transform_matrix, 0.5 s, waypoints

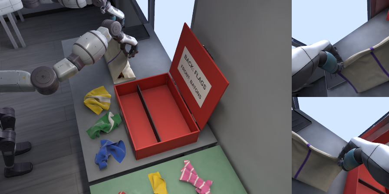R 1011 -70 185, -13 0 -99, 99 1 -13, 0, tips 22 53 151, 30 71 154, 6 67 152. L 1012 210 184, -14 1 -99, -99 1 14, 0, tips 23 -52 152, 29 -70 155, 6 -63 151. Base. Camera 737 -1238 1254, 20 59 -78, 95 -32 0
right matrix: -0.012 0.991 -0.131 1.011 1.000 0.012 -0.002 -0.070 0.000 -0.131 -0.991 0.185; gripper: 0.000; thumb: 0.022 0.053 0.151; index: 0.030 0.071 0.154; middle: 0.006 0.067 0.152
left matrix: -0.007 -0.990 -0.141 1.012 -1.000 0.006 0.007 0.210 -0.006 0.141 -0.990 0.184; gripper: 0.000; thumb: 0.023 -0.052 0.152; index: 0.029 -0.070 0.155; middle: 0.006 -0.063 0.151
base: 0.000 0.000 0.000

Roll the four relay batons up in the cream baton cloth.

right matrix: -0.012 0.997 -0.073 1.026 1.000 0.012 -0.002 -0.070 -0.001 -0.073 -0.997 0.191; thumb: 0.025 0.075 0.141; index: 0.029 0.053 0.147; middle: 0.007 0.063 0.150
left matrix: -0.007 -0.997 -0.082 1.027 -1.000 0.006 0.008 0.211 -0.007 0.082 -0.997 0.189; thumb: 0.025 -0.075 0.141; index: 0.029 -0.050 0.146; middle: 0.007 -0.060 0.150
